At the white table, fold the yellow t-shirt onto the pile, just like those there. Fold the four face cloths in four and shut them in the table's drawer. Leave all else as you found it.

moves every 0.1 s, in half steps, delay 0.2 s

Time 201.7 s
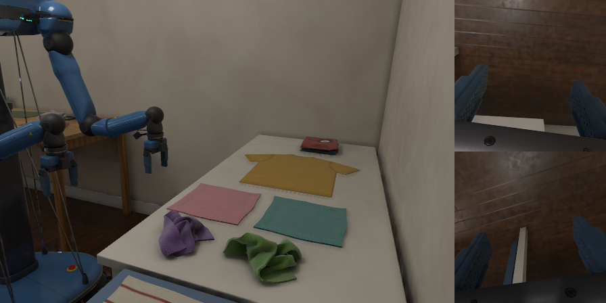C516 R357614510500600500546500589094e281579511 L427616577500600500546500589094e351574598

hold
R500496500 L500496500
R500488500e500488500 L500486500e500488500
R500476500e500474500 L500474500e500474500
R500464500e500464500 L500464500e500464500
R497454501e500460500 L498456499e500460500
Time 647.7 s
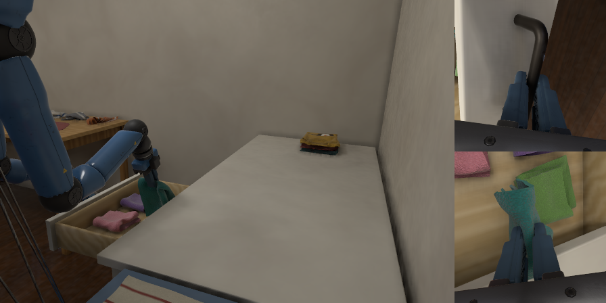C516 R436612523513593535533463587013e400581432 L371644546573562472442578522012e318583487

hold
hold
hold
hold
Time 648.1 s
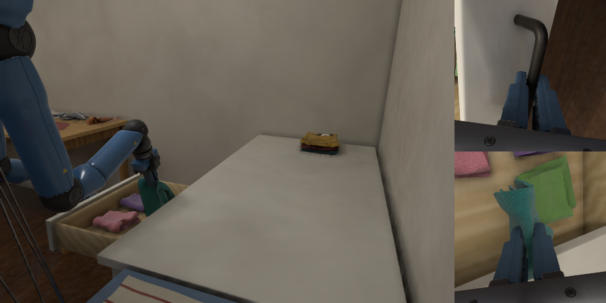C516 R436612523513593535533463587013e400581432 L371644546573562472442578522012e318583487

hold
hold
hold
hold
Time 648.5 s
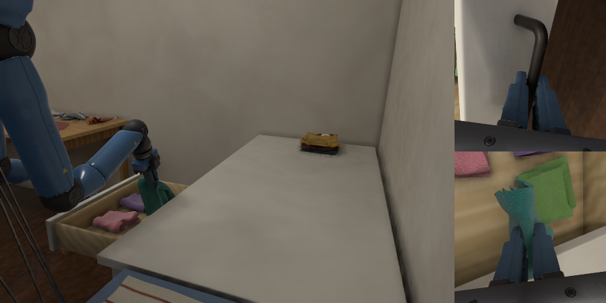C516 R436612523513593535533463587013e400581432 L371644546573562472442578522012e318583487

hold
hold
hold
hold
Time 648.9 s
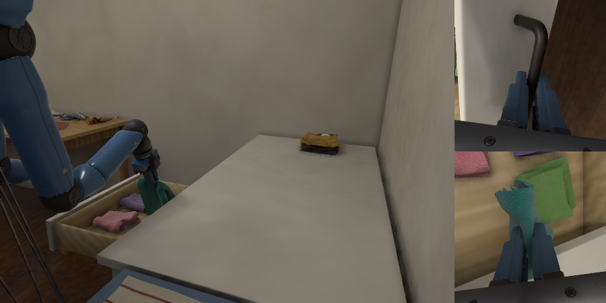C516 R436612523513593535533463587013e400581432 L371644546573562472442578522012e318583487

hold
hold
hold
hold
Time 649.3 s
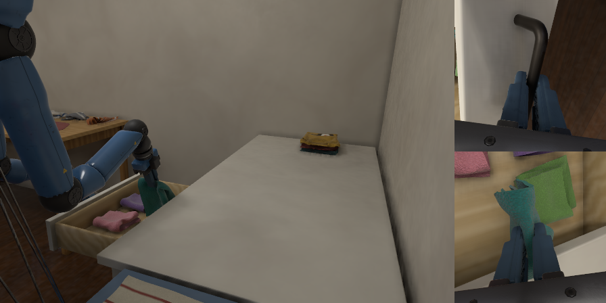C516 R436612523513593535533463587013e400581432 L371644546573562472442578522012e318583487

hold
R500520500497500501500
R500542496495498502500
R490540473492498503500
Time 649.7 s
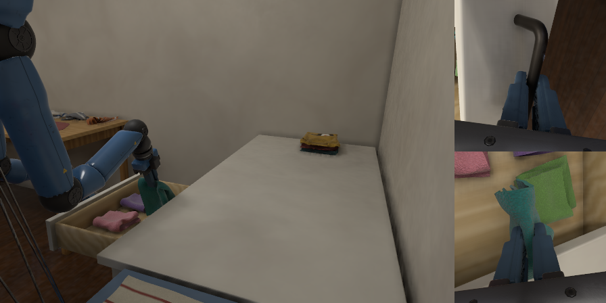C516 R436613523513593534533463587013e400581432 L371644546573562472442578522012e318583487

R480530449492500503500
R473532435490500502500
R473542430487500505500
R473564435484500506500
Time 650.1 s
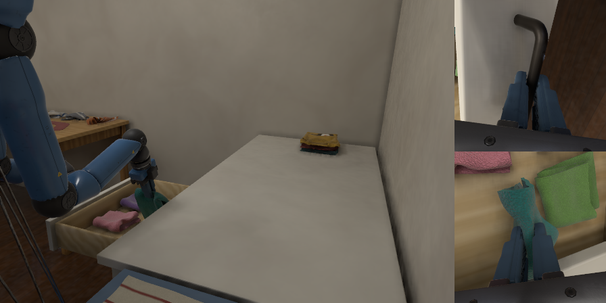C516 R432622514511595529534469589013e397582424 L371644546573562472442578522012e318583487

R475580440481500507500
R481574451481500509500
R485558465481500509500
R493544486482500505500
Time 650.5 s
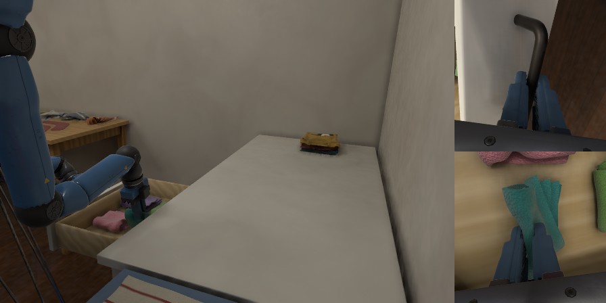C516 R427635502506598517535481592013e394583418 L371644546573562472442578522012e318583487

R499534502485500504500
R502526510489500506500
R503520508492500503500
R500510504
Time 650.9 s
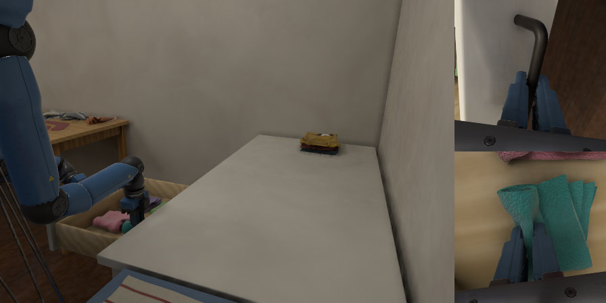C516 R427646499501600504535496593013e396583423 L371644546573562472442578522012e318583487

R499504502
hold
R500502500499500502500
hold
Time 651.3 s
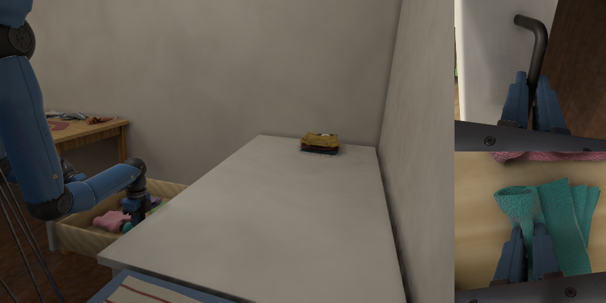C516 R427646500501600503535497594013e397582424 L371644546573562472442578522012e318583487

hold
R499500502501502498517
R499498502501502498539
R499500502503502499500
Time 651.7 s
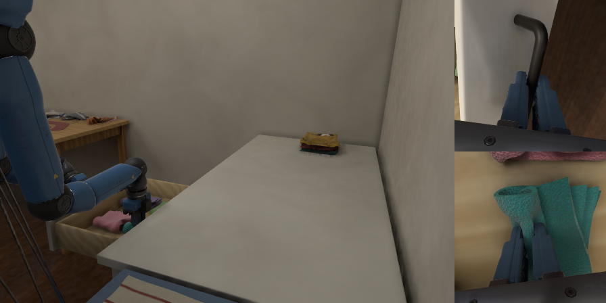C516 R427646500501600503536497593013e397582424 L371644546573562472442578522012e318583487

R498496504505500498500
R495476506508500497500
R491454509511500496500
R489444510511500494500
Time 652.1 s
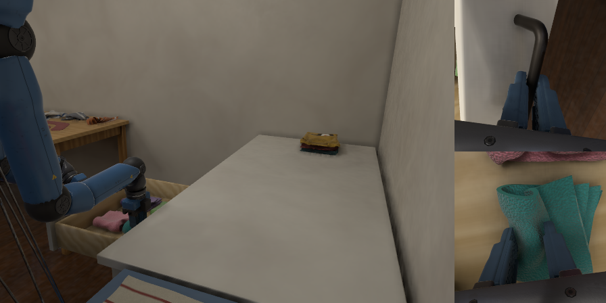C516 R427645500502600505536494593039e396583423 L371644546573562472442578522012e318583487

R488442512511500494500
R489442510511500494500
R491446509511500496500
R495468506507500499500
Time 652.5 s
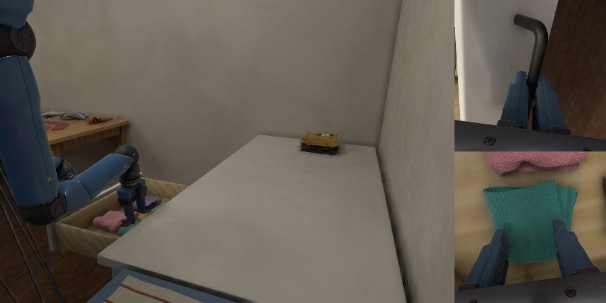C516 R424631503507599515536483592052e394583419 L371644546573562472442578522012e318583487

R497490503
hold
hold
R497472488506500496503 L503506495
R496446476514500493506 L510506492
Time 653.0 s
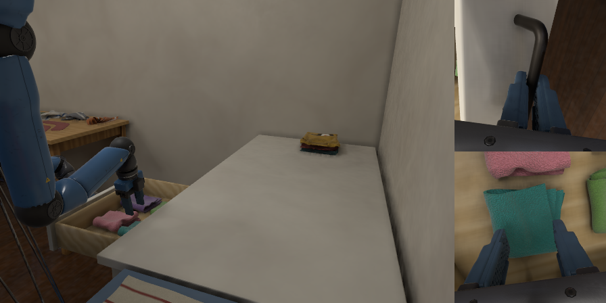C516 R423627504507598519536480591052e394583418 L371644546573562472442578522012e318583487

R496438472516500494500 L517506488
R498438471516500494508 L524506487502502501500
R498438471516500494500 L526506486
R500444471514498493500 L532506484
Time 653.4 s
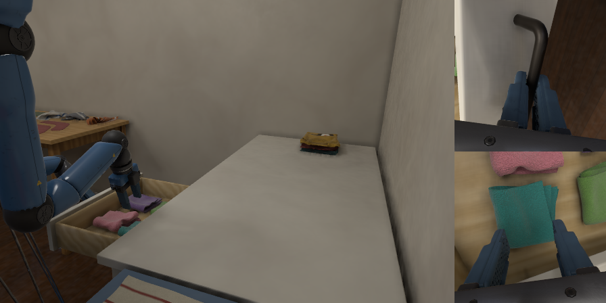C516 R422615499511595528534470589059e391583409 L372644545573563472441578522012e318583486

R505462476509496495500 L546506477
R507480479504494495503 L564506472
R510488483501492494500 L572506469
R510492483500490496500 L572504467
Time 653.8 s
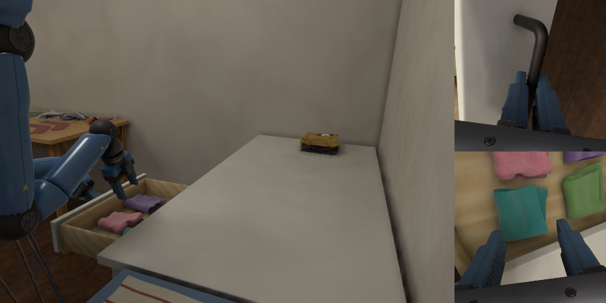C516 R422605493514592537532461586060e389583403 L377645543572563472441577522012e317583485

R510492483502492496500 L572504467
R511490481502492496500 L572504467
R511490481501490494500 L572502469
R511490481501492494504 L572502469
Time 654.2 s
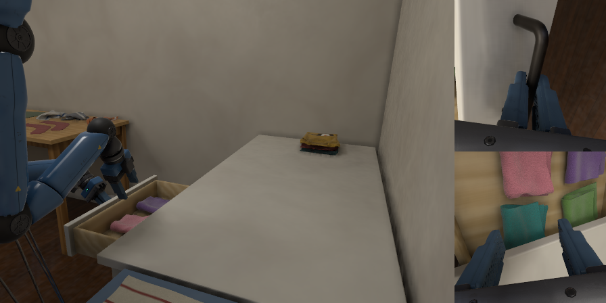C516 R424603489516591539524458588063e386582399 L393645537572564473440577522012e316583486

R510490483502492496500 L572502469
R510490483502492496505 L572502469
R510490483503492495500 L572502469
R511490481503492495500 L572500469
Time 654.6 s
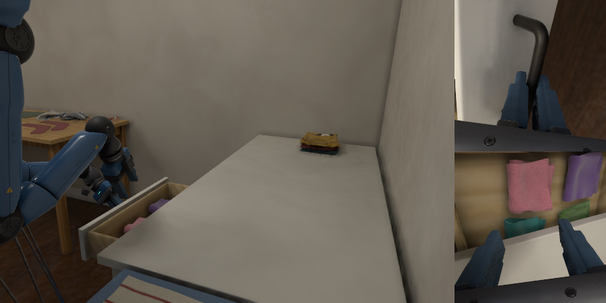C516 R426600485516590541516457589068e384582396 L407645532572564473440577522012e317583489

R509490480500492496500 L572500469
R511488481500490496500 L572500469
R510490483503490495503 L572500469
R510490483503492495500 L571500471
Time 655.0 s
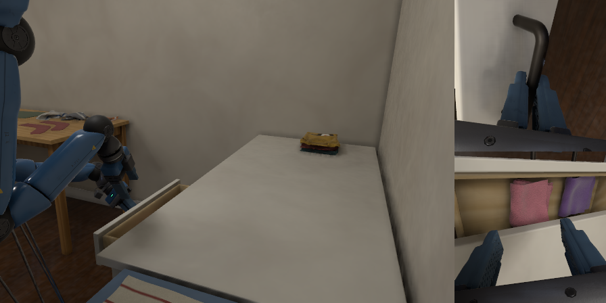C516 R427597481517589543508455589068e381581394 L421645526572564473440577522012e322583494

R508494484499494497500 L561500473
R508496488498496499500 L550498477
R507496490501496498500 L545498479
R507496490501496498500 L545500479
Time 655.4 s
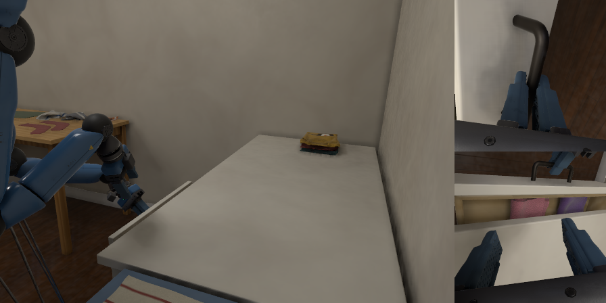C516 R429596478518588544502455589071e379580392 L432646522572564472440577522012e327583497

R506498487499496497500 L545500479
R507498490 L544500481
R505500494 L531500486
hold
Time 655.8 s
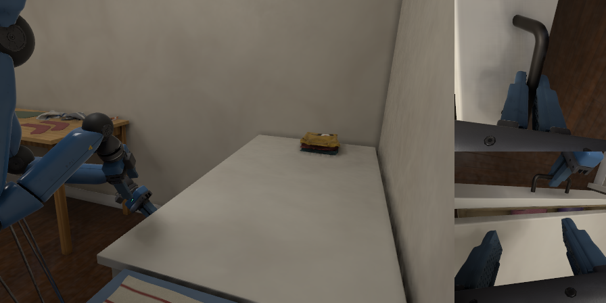C516 R430595475518588545498455589071e377580392 L441646518572564472440577523012e333582499

hold
hold
hold
R503500499
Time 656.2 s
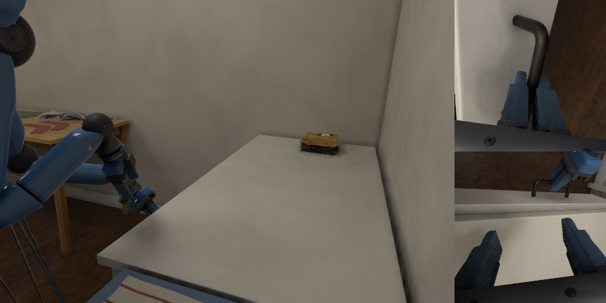C516 R430595475518588545498455589071e377580392 L443646518572564472441577523012e334582499

R505500498
hold
hold
hold
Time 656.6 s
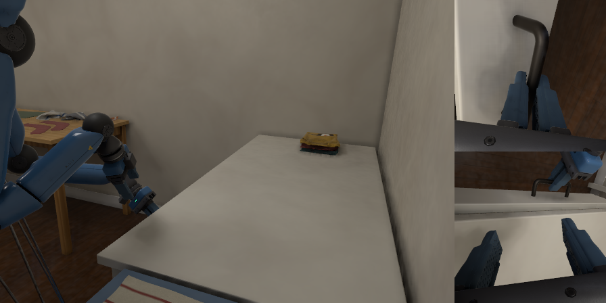C516 R431595475518588545498455589071e377580392 L443646518572564472441577523012e334582499

L512498492
L515498491
L520498490
L520498490
L520498490502502496500
L520498490
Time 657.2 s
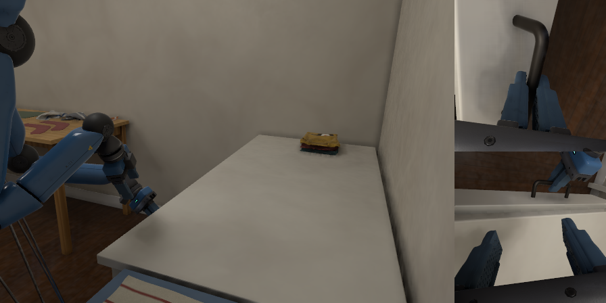C516 R430595475518588545498455589071e377580392 L444646517572564472441577523012e335581500

L523498489
L523498489
L520496490
L520496490
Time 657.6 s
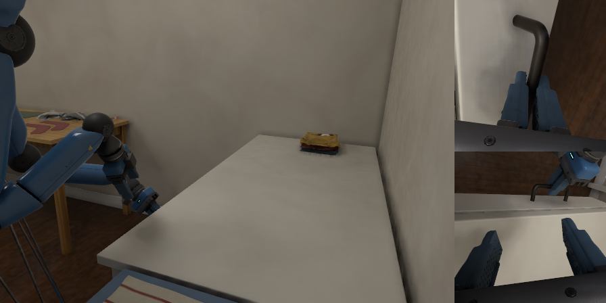C516 R430595475518588545498455589071e377580392 L447646516572563472441578523012e337581500

L522496490
L522496490500504496500
L520496490
L522496490
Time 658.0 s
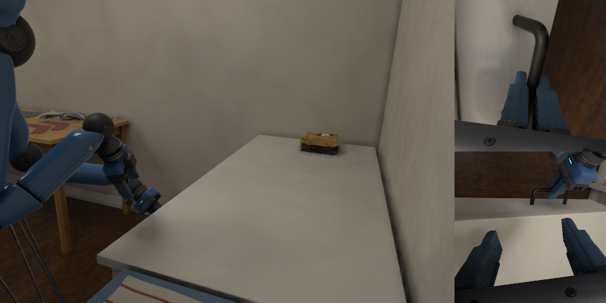C516 R431595475518588545498455589071e377580392 L449646515572563472441578522012e339581500

L522496490
hold
L512496492
hold
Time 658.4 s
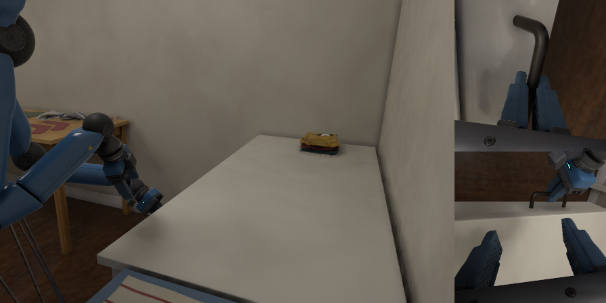C516 R431595475518588545498455589071e377580392 L451646514573562472442578522012e340580501

hold
L511494494502502496510
L509492495502502496514
L506492496
L501492498502502496513
L482486505
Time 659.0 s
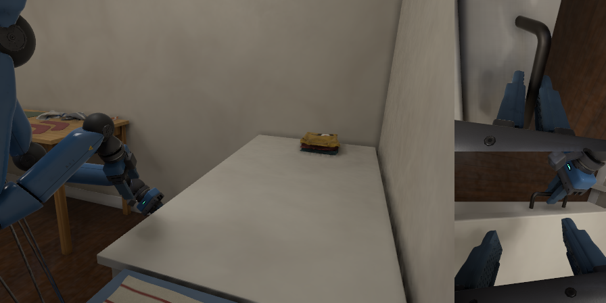C516 R431595474518588545498455589071e377580392 L452645514573562471443579523026e341580501

L468476512500500500504
L464474516
R498500499 L465474515500500500513
L463470518
